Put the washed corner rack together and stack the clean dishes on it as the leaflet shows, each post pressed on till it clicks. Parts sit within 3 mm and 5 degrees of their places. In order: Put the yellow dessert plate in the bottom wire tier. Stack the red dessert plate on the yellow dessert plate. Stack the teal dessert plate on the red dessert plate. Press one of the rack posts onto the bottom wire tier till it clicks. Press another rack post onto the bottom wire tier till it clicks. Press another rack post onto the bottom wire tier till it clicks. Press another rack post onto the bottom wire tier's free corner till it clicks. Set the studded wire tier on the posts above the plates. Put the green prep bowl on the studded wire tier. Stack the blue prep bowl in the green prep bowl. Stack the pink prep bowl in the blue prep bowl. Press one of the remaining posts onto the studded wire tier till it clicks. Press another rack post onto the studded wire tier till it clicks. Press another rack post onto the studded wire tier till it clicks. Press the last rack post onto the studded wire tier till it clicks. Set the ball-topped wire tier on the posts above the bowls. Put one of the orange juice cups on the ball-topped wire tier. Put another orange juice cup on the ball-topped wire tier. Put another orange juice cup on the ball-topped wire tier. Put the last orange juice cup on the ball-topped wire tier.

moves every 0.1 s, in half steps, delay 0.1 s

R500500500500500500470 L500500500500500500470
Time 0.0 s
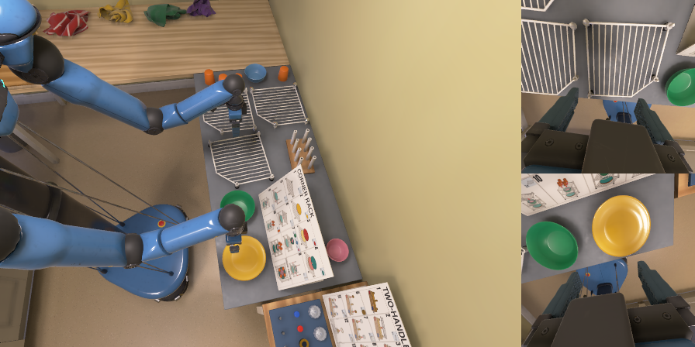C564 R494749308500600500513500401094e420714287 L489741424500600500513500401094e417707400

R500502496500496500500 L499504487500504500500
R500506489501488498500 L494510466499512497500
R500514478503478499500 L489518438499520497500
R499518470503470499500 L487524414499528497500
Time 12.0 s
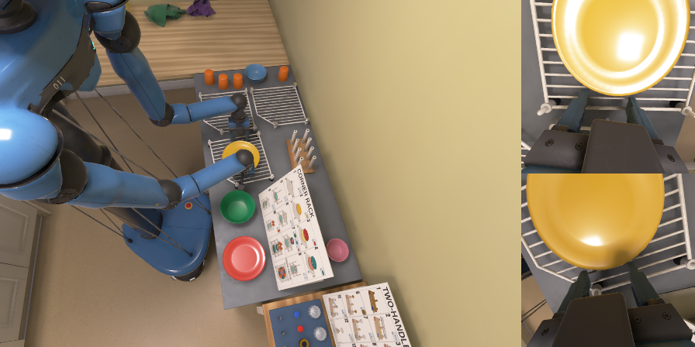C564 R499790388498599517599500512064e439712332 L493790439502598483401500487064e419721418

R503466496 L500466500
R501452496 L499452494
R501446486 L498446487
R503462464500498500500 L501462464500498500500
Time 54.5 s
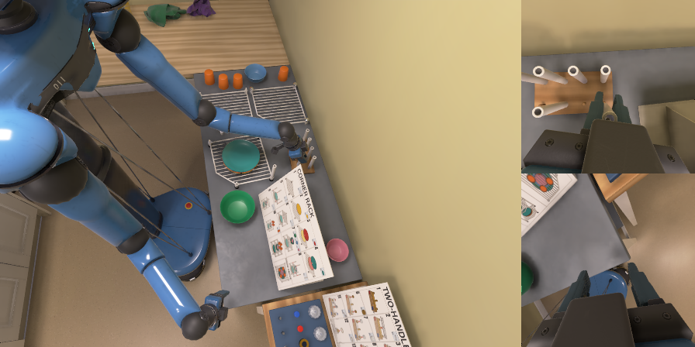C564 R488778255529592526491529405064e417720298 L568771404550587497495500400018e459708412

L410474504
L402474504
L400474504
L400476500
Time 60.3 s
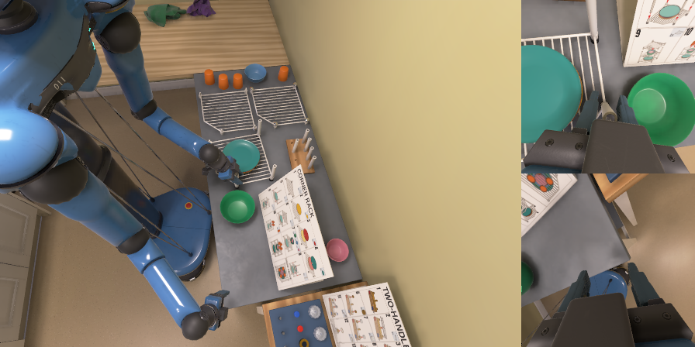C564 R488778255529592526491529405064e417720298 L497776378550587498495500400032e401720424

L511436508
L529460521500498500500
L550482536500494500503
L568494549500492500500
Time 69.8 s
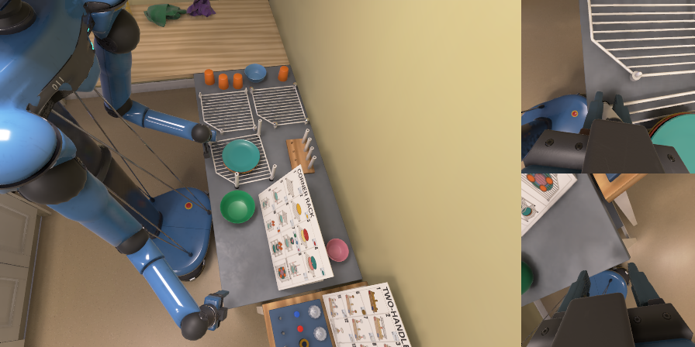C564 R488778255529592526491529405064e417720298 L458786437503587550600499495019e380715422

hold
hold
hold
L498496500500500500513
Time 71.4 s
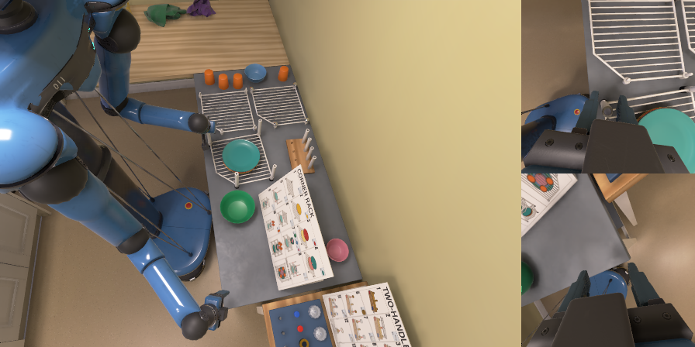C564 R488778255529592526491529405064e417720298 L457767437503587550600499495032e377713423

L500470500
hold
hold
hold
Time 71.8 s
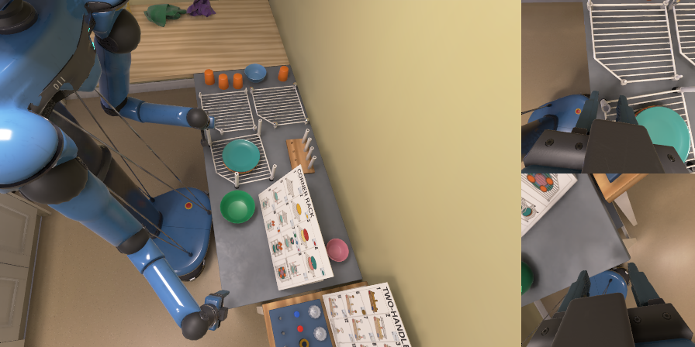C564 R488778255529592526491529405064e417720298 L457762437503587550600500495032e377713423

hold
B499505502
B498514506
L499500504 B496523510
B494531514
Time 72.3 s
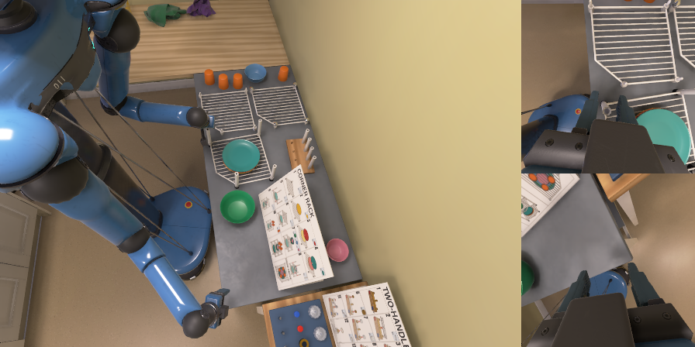C564 R489779257528592526492530405064e417720301 L457761439502586551600500496032e377714425

B493538518
L498502508 B492544520
B491547521
B490549522
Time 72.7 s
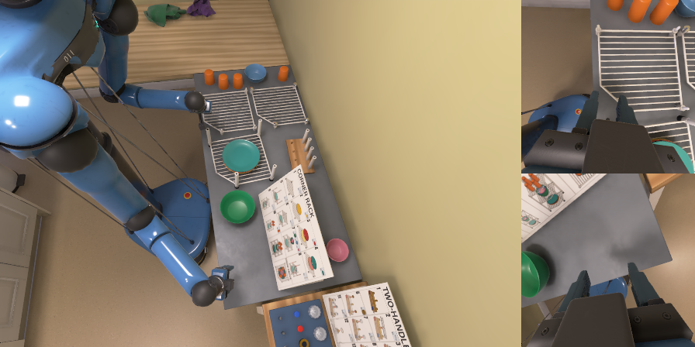C564 R492778280527592528497529404064e418720319 L450762461500587550600500501032e371713441

B491548522
B491546521
B492542520
B493537517
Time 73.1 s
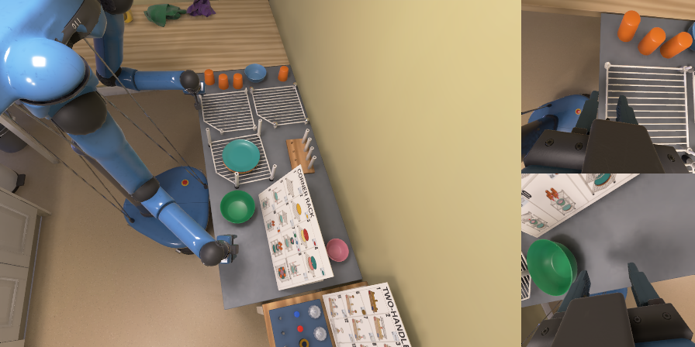C564 R494778309525592529503529404064e418720343 L440762486496587550600500508032e362714461

B495530513
B496522510
B498512506
hold
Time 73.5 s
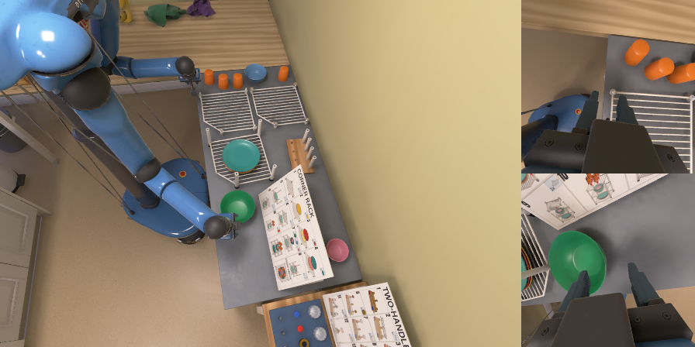C564 R494778328524592530507529405064e417720358 L432762503494587549599500512032e356714474

hold
hold
hold
hold
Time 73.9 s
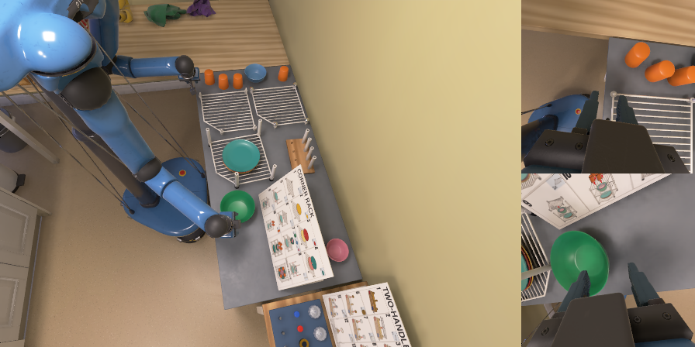C564 R494778328524592530508529405064e417720359 L432762503494586550599500512032e356714474

hold
hold
hold
hold
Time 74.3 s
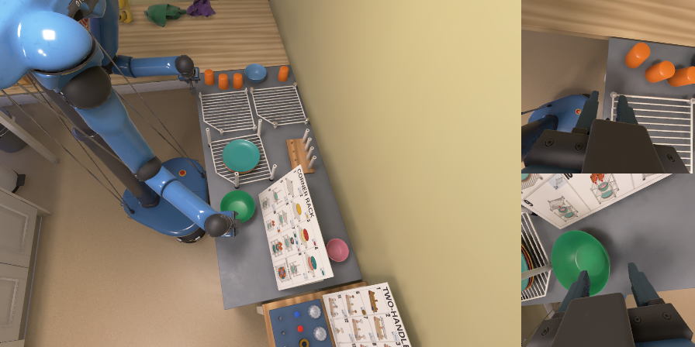C564 R494778329524592530508529405064e417720359 L432762503494587550599500512032e356714475

hold
L508502496499508502535
L517508496497516501500
L526512493495524502500
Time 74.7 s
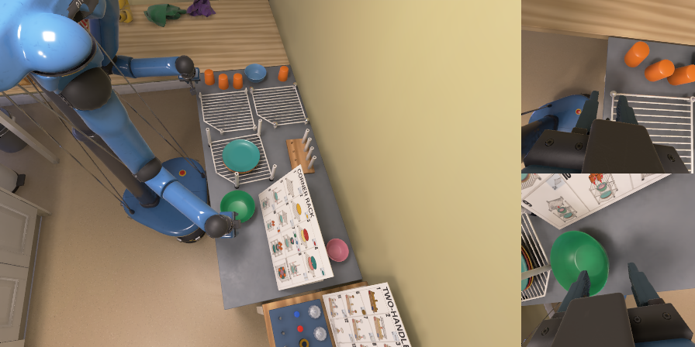C564 R494778328524592530508529405064e417720359 L433762502495587550600501510032e356714475

L532514488494530504500
L538514484495532502500
L539516482495534502500
L538516484494536504500
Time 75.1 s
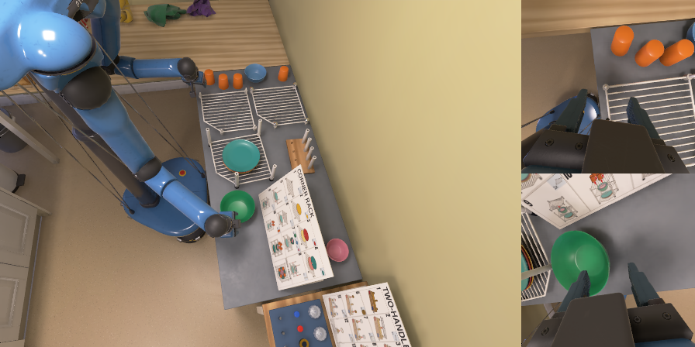C564 R494778329524592530508529405064e417720359 L440765500503588547599503488067e358714475

L537516486494536504500
L535516485494534504500
L536516484495534502500
L538514484495534502500
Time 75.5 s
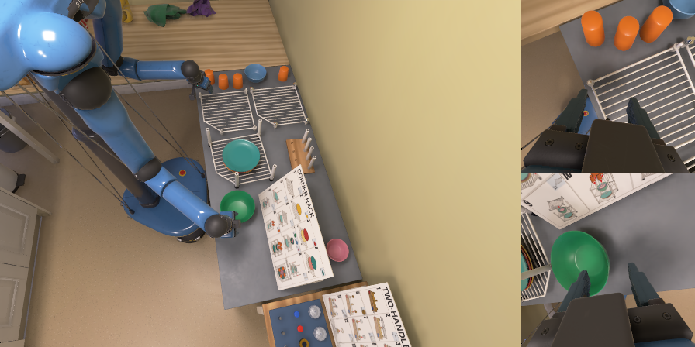C564 R494778328524592530508529405064e417720359 L448769497512591541592505462067e361716475

L536514484494534504500
L536516484494534504500
L536516484494534504500
L536514484492534504500
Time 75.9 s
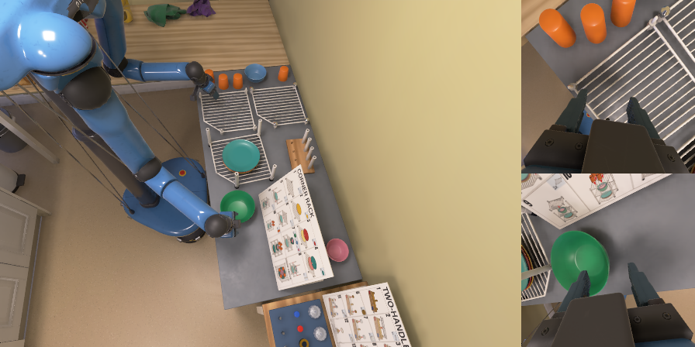C564 R494778328524592530508529405064e417720359 L457772493519592533579506438067e365717474

L536516484493534502500
L536516484495534502500
L536514484494534504500
L534514483494536504500
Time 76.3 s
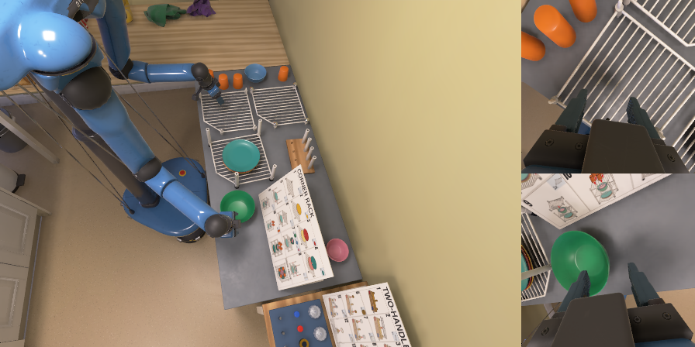C564 R494778328524592530508529405064e417720359 L465776489524594523559504420067e371719474

L534516483494536504500
L533516485494534504500
L533514485495532502500
L526510486495526502500
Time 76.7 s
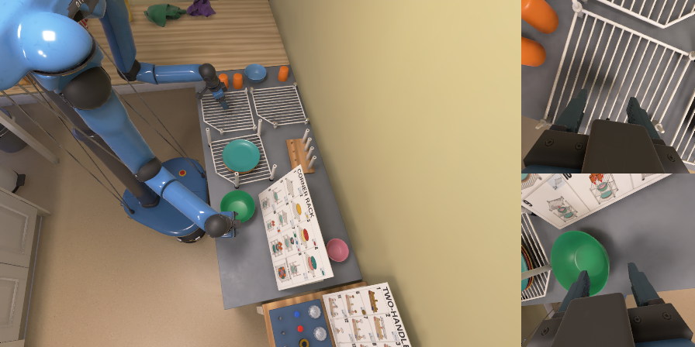C564 R494778328524592530508529405064e417720359 L473780486525596511535502406067e378720473

L516506491497518503500
L508502496
L503502499500502500500
L500500500
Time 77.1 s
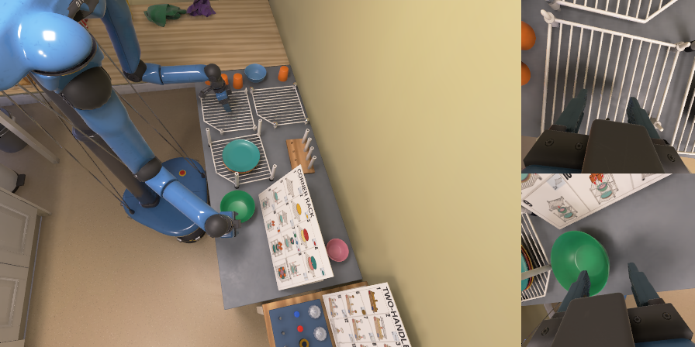C564 R494778328524592530508529405064e417720359 L477781483525597506521500402067e383721473

hold
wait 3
L497500501
hold
hold
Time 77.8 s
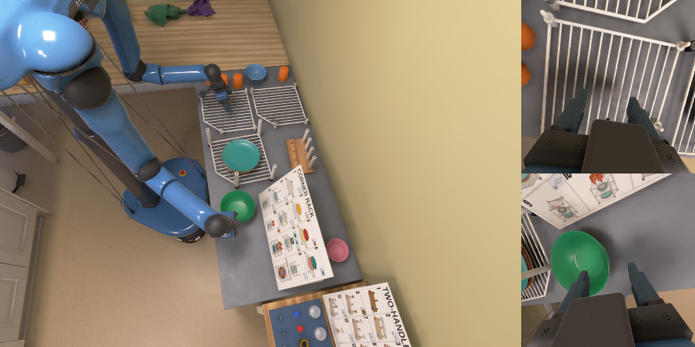C564 R494778328524592530508529405064e417720359 L477782484525597506521500402067e382721473

hold
L502520501
L504542501
L504552501
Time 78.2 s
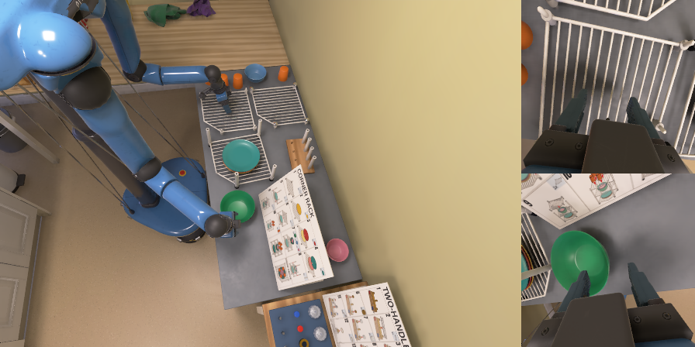C564 R494778328524592530508529405064e417720359 L477785484525597506521500402067e383721473

L502552501
L500542500
L498530499
L498516499
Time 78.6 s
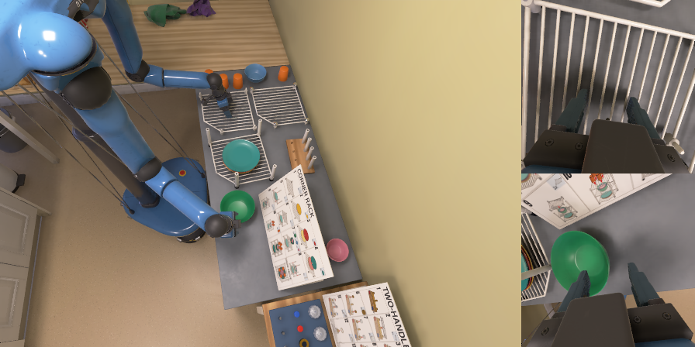C564 R494778328524592530508529405064e417720359 L477795484525597506521500402067e385721474

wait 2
L500498500500500500460
L500498500500500500460
L500500500500500500460
hold
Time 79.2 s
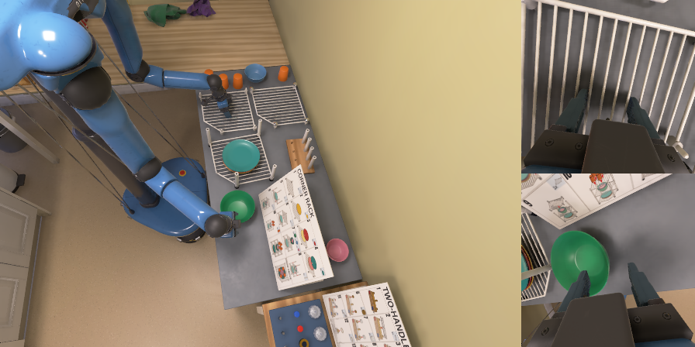C564 R494778328524592530508529405064e417720359 L477796484525597506521500402067e385721474

hold
L500498500500500500490
L500496500500500500490
L500480500500500500490
L500458500
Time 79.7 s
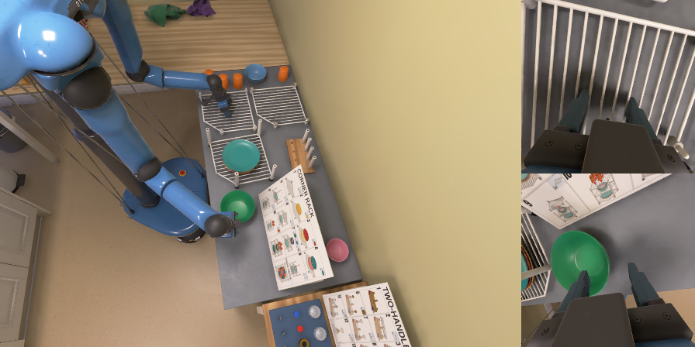C564 R494778328524592530508529405064e417720359 L477796484525597506521500402061e385721474

L500442500
L500432500
L500416500500498500500
L500404500
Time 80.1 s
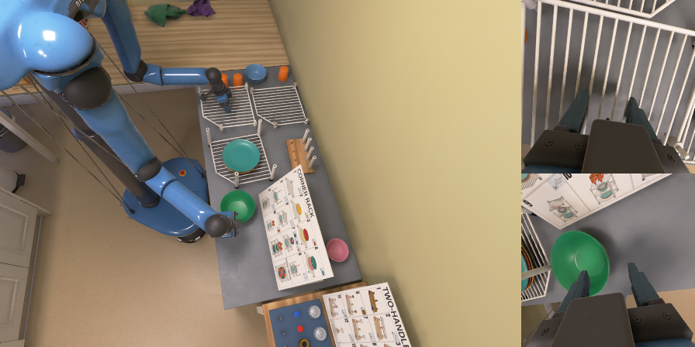C564 R494778328524592530508529405064e417720359 L477785484525597506521500402061e383721473

L500398500
L502398494500498500500
L508410478
L514428456
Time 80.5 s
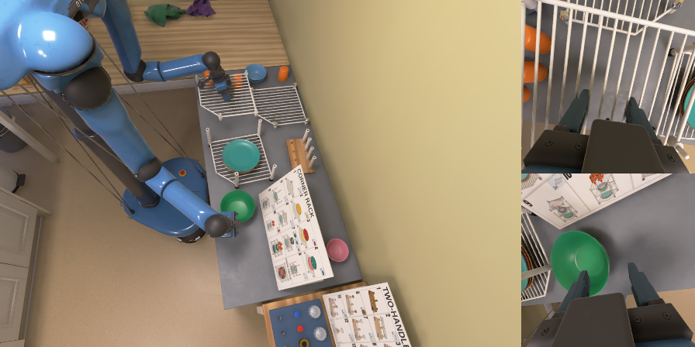C564 R494778328524592530508529405064e417720359 L477763483525597506523500403061e384721474

L521454431500498500500
L526478412
L528492402
L527498399498500499500
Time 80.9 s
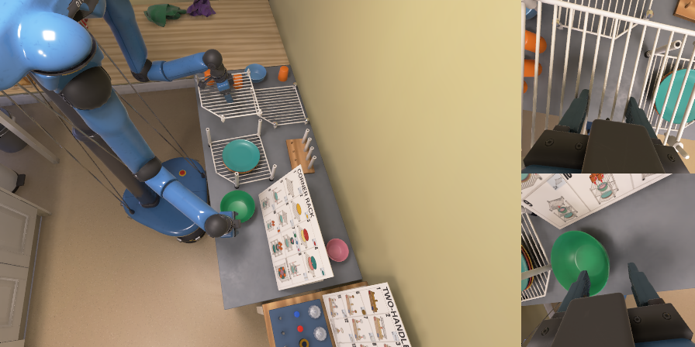C564 R494778328524592530508529405064e417720359 L481752469525597507524501403061e392721474

L527498399498498499500
L529498398
L529498398
L528498397498500499500
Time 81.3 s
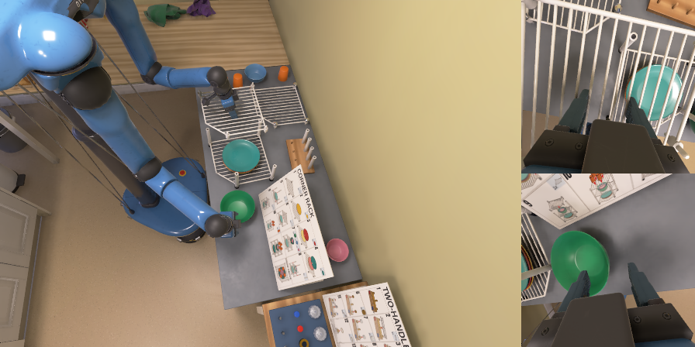C564 R494778328524592530508529405064e417720359 L488752447525597507526500403061e402720470

L528498397
L529498400500498500500
L526498407
L523500421
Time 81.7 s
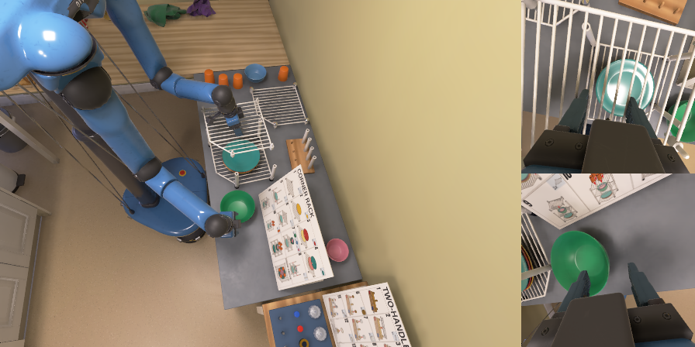C564 R494778328524592530508529405064e417720359 L494752425524597507527501404061e414717461

L515512448
L505522474
L502516490
hold
